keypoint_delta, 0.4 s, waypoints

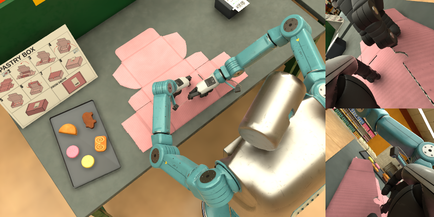R 50 1471 701, -47 88 -9, -78 -46 -43, 26, tips 20 19 106, 16 75 108, 6 44 74. L -15 1513 757, -9 99 13, -74 3 -67, 96, tips 14 12 123, 20 -101 126, 4 -107 125. Base. Camera 1527, -6 91 40, 100 6 0

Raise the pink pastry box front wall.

R509491490501502502495497497t491498500i500501500m500500499 L500512500506498499492502487t507491503i501495499m503504501 B500500500
